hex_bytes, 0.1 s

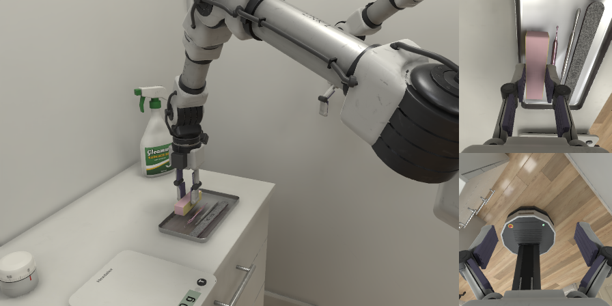R 318 312 1072, 0 100 0, 93 0 38, 96. L -97 461 851, 0 100 0, 92 0 -39, 24. Camera 511, 0 38 93, 100 -1 0

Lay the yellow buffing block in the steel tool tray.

8008008008008008000007FD7FE833800800800CA5
